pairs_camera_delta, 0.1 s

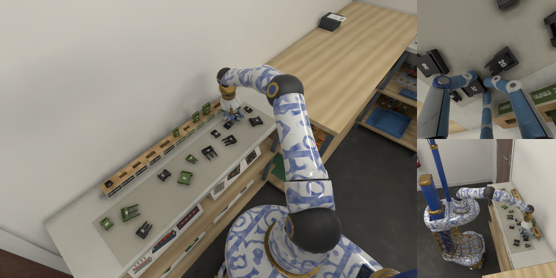R 114 -103 1095, 18 55 82, -89 -27 37, 27, tips 0 -28 146, 2 2 142, -29 17 147. Base. Camera 793, -2 -64 -77

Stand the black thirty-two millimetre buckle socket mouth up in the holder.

position x=-7 y=-6 z=-15 rotation rx=+0.8 ry=-0.8 rz=+0.0 grip=-15 thumb thumb_x=+0 thumb_y=+6 thumb_z=-1 index index_x=+0 index_y=+0 index_z=+0 middle middle_x=+6 middle_y=-6 middle_z=-2
